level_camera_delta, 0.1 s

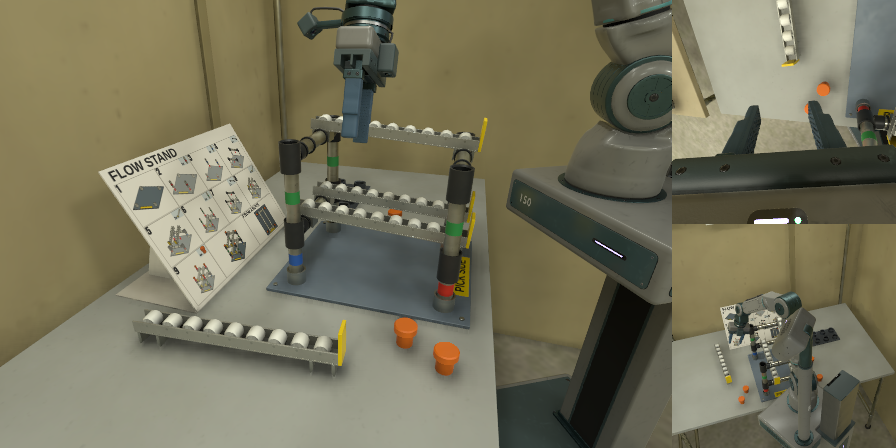R 27 123 554, -10 94 -32, 29 34 89, 50. Base. Camera 1227, 0 43 90, 100 0 0

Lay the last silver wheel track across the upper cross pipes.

R469551483504500496500 B500500500
